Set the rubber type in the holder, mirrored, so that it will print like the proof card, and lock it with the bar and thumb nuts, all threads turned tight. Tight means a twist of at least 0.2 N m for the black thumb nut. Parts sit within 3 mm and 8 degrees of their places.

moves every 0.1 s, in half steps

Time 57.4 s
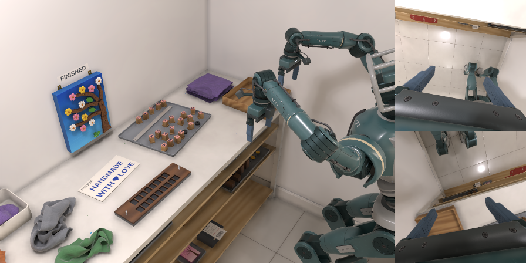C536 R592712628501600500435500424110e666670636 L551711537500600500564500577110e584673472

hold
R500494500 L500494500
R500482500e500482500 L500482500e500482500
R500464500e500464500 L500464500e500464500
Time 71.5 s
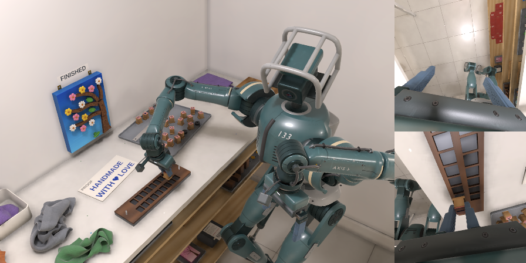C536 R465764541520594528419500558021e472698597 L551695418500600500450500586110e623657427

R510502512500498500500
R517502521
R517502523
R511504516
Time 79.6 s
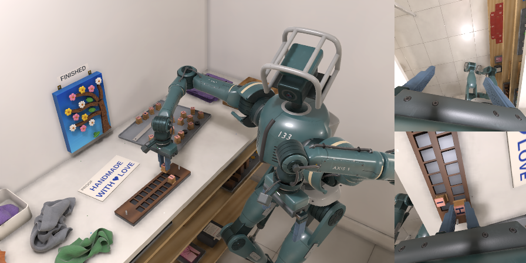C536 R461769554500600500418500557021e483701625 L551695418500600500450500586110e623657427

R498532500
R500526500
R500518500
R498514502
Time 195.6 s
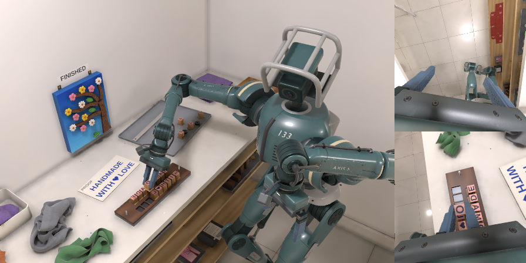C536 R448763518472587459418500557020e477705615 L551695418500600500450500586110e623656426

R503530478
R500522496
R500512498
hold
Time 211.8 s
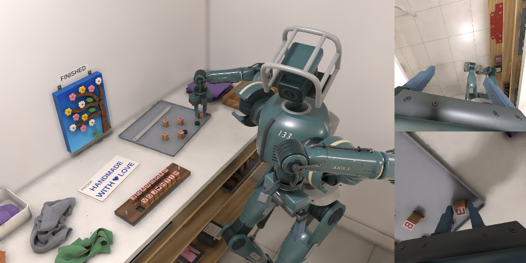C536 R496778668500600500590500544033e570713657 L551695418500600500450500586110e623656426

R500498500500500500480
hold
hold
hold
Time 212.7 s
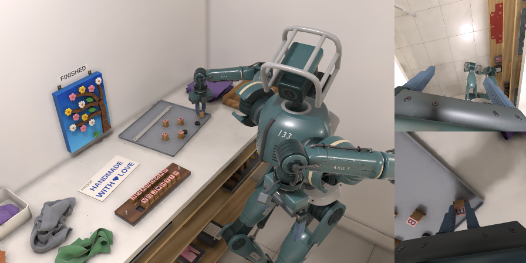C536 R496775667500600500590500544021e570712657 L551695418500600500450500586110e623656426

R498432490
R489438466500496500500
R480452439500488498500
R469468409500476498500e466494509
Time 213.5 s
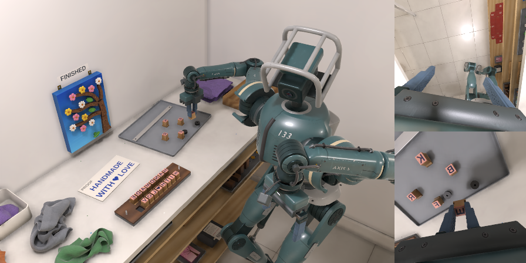C536 R485759636500600500569500572021e556708660 L551694418500600500450500586110e623656426

R458500377500450500500e400494503
R456498375500450500500e388494496
R456496375500450500500e379496486
R456496377498450500500
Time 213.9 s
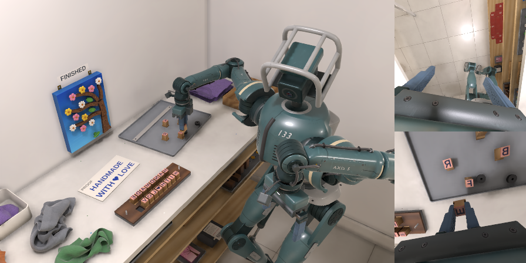C536 R476759610500600501539499592021e532707659 L551695418500600500450500586110e623656426

R458498377498450500500
R458498375498450500500
R458498375500450500500
R458498377500450502500
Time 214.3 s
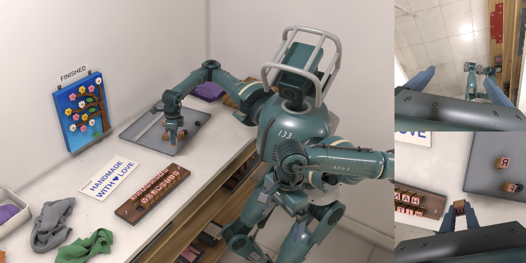C536 R467759584501600500503499600021e505705648 L551695418500600500450500586110e623656426

R456498375498450502500
R456496375498450500500
R458498375500450500500e414490395
R458498377500450502500
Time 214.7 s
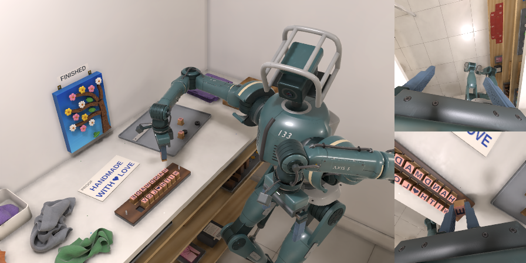C536 R458758557501600500466500594021e484704628 L551695418500600500450500586110e623656426

R458496377498450502500
R458496377498450500500
R458498377500450500500
R458502377500452502500
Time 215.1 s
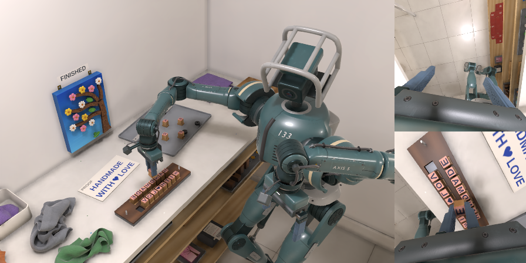C536 R449758531501600501434500575021e472703602 L551695418500600500450500586110e623656426

R458508379498458502500
R463520397498470502500
R469532419498482502500
R480534453
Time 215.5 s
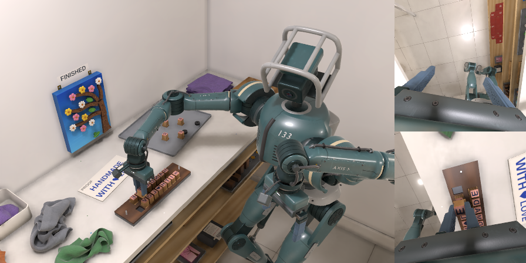C536 R442762509500600500418500558021e470705579 L551695418500600500450500586110e623656426

R489530480
R494520496500500500500
R498512500
hold
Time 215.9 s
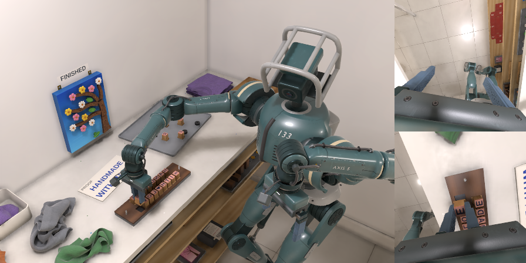C536 R441766506500600500418500557021e470707575 L551695418500600500450500586110e623656426

R500502502
hold
hold
R498514500
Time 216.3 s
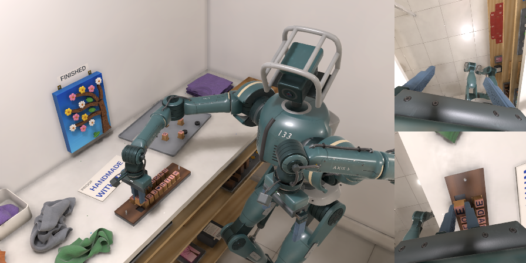C536 R441767506500600500418500557021e470707575 L551695418500600500450500586110e623656426

R496528500
R498534500
R500532500
R500526500
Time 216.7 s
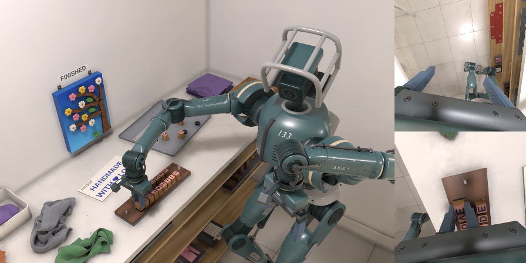C536 R440773506500600500418500557021e471710575 L551695418500600500450500586110e623656426

R500520500
R502514500
R502514500
hold
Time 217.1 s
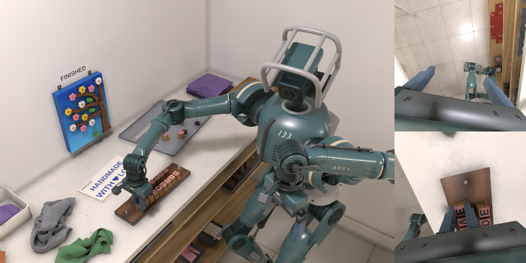C536 R440776506500600500418500557021e471712574 L551695418500600500450500586110e623656426

hold
hold
R500500500500502500512
hold
hold
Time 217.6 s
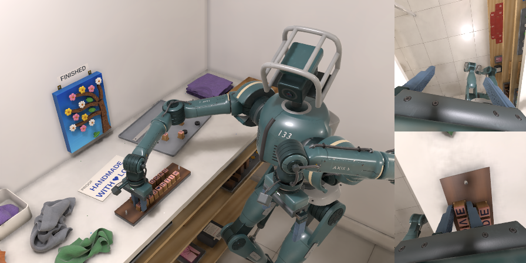C536 R440777506500600500418500558033e471712574 L551695418500600500450500586110e623656426

hold
R500492500
R500476500
R500458506500500500503
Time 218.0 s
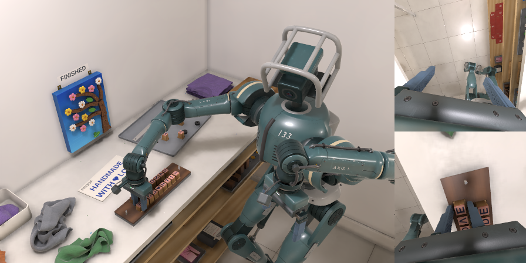C536 R440776506500600500418500558033e471711575 L551695418500600500450500586110e623656426

R501448518
R499450542500498500500
R498460574e496474574
R496476604500498500500e503482602
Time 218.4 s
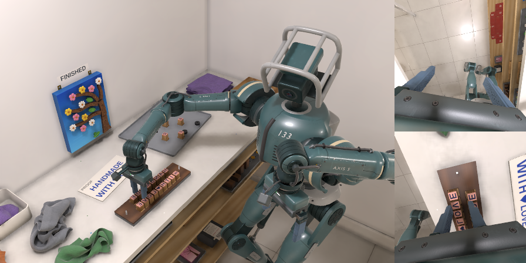C536 R440765515500600500418500557036e470706584 L551695418500600500450500586110e623656426

R496490622500496500500e512492614
R496498628e522498615
R496500630500496498500e530498611
R496502630500496498500
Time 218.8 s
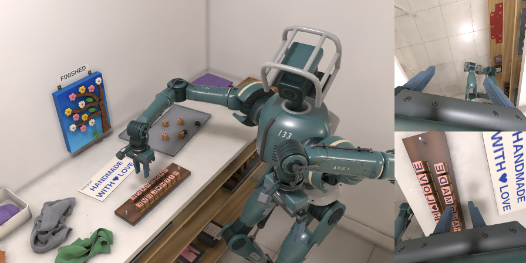C536 R440763538499600500417500555036e474705609 L551695418500600500450500586110e623656426

R496502630500496500500
R496504630502496500500
R496504628502496500500
R494504630502494500500
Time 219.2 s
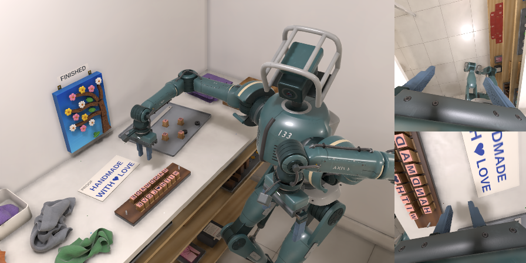C536 R439764566500600500415500553036e485705629 L551695418500600500450500586110e623656426

R494502630
R496502630500496498500
R496502628500496498500
R496502630500496500500
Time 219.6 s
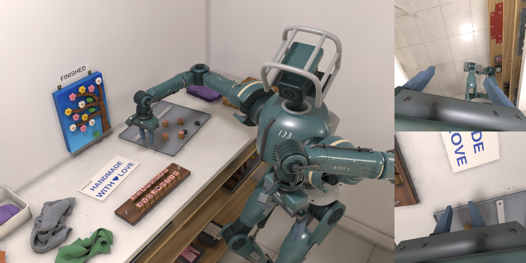C536 R438764597500600500413500549036e498706642 L551695418500600500450500586110e623656426

R496502630500496500500
R496502630502496500500
R496502628502496500500
R496506630500496500500
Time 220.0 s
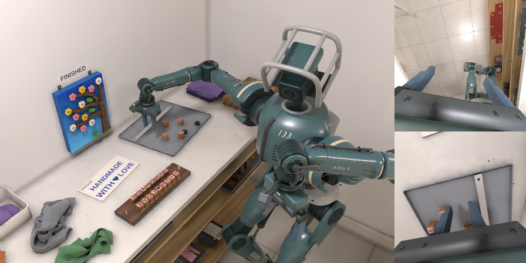C536 R437765624500600500412500547036e508705650 L551695418500600500450500586110e623656426

R496508630500494500500
R496518618
R497530602
R496536572
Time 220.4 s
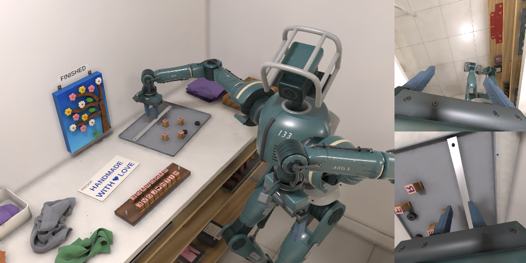C536 R436768649501600499410501545036e511705651 L551695418500600500450500586110e623656426

R497534538
R498526512
R500514504
R500506502
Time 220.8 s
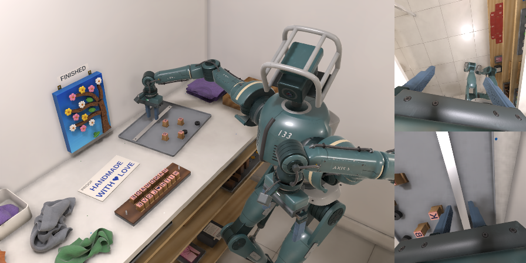C536 R436774655500600500410501544036e510705651 L551695418500600500450500586110e623656426

hold
hold
hold
R500512498500498500500
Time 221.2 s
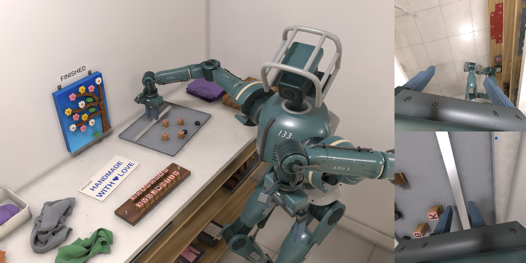C536 R436774655500600500410500544036e510705651 L551695418500600500450500586110e623656426

R502524498
R502528500
R500526500
R498522500
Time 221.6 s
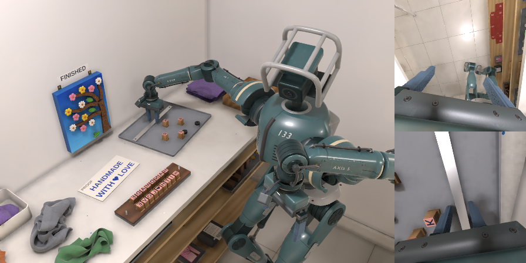C536 R436780655500600500410501544036e509706650 L551695418500600500450500586110e623656426

R500514500
R500506500
hold
hold
R500500500500500500473
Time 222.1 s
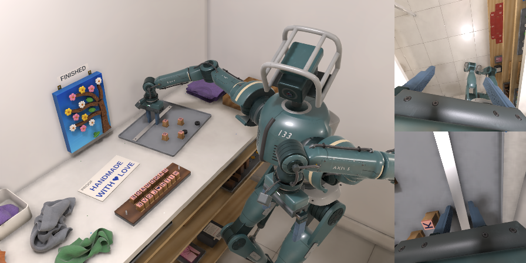C536 R436782655500600500410500544036e508706650 L551695418500600500450500586110e623656426

hold
hold
hold
hold
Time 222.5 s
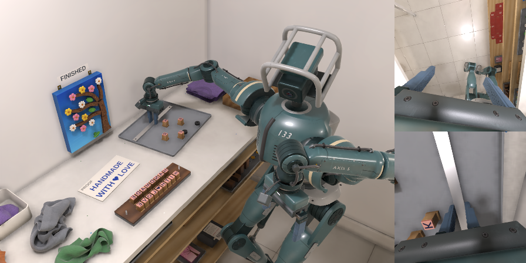C536 R436782655500600500410500544021e508706650 L551695418500600500450500586110e623656426

hold
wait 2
R500484500
R500466500
R500442498
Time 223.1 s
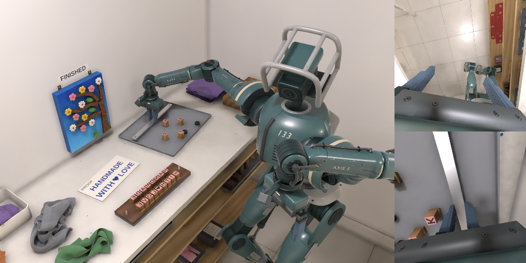C536 R436777655500600500410500544021e509705650 L551695418500600500450500586110e623656426

R502430494
R503432476
R506446454
R509462418500502500500
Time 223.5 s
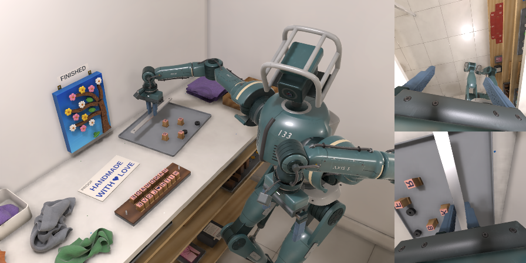C536 R437764648500600500410500544021e512704652 L551695418500600500450500586110e623656426

R512474392500504500500
R516484375500504500500
R518492369498506500500
R517494365498506500500
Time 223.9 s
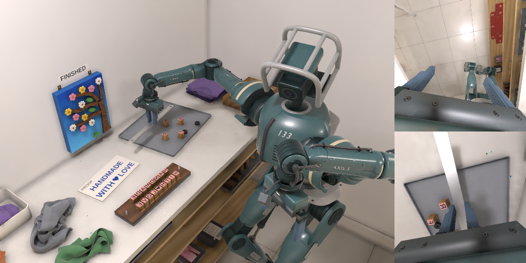C536 R440761621500600500412500548021e511704651 L551695418500600500450500586110e623656426

R517496365500506500500
R518496367500504500500
R518496367498504498500
R518496367498506498500e440506454
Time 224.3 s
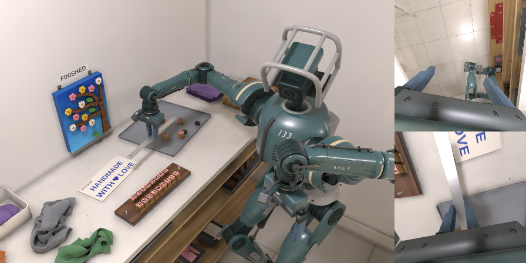C536 R444760593500600500414500551021e501706645 L551695418500600500450500586110e623656426

R518494367500506500500e436504448
R518494367500506500500e434502438
R518494367498506500500
R516494367498506500500
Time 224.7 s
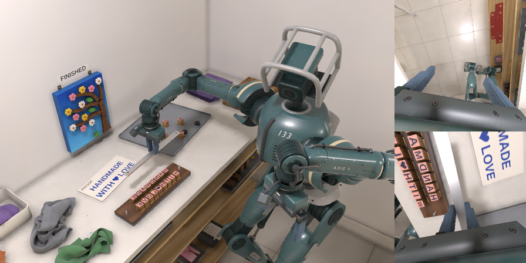C536 R448759565500600500416500555021e488707632 L551695418500600500450500586110e623656426

R518498367
R516504373500504500500
R514512385500504500500
R513526410500504500500
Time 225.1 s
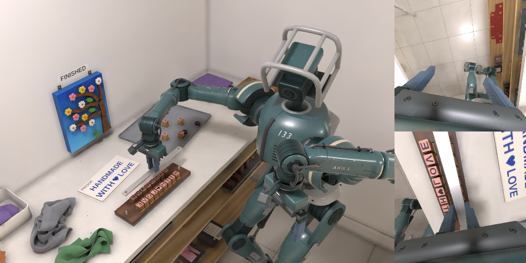C536 R451761539500600500418500557021e476709613 L551695418500600500450500586110e623656426

R510538438e482512449
R505538468e493510476
R500530488e498510490
R500520498e500508498
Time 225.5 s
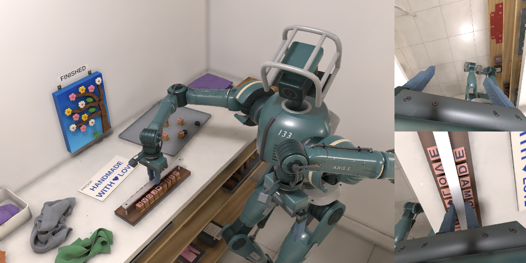C536 R452768533500600500418500558021e473711605 L551695418500600500450500586110e623656426

R500510500e500504500
R500502500e500500500
Re500500500
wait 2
R502506500
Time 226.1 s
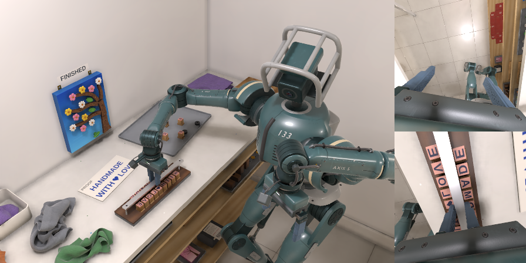C536 R452769533500600500418500558021e473712605 L551695418500600500450500586110e623656426

R502512500
R502512502
R500506500
R500504500
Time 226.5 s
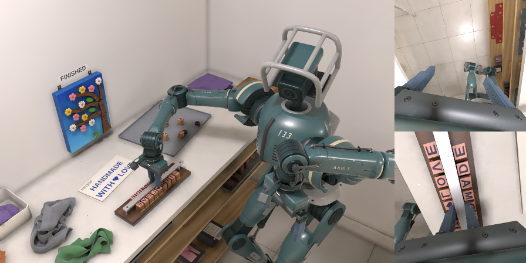C536 R453772533500600500418500558021e474713605 L551695418500600500450500586110e623656426

R500502500500500500513
hold
hold
hold
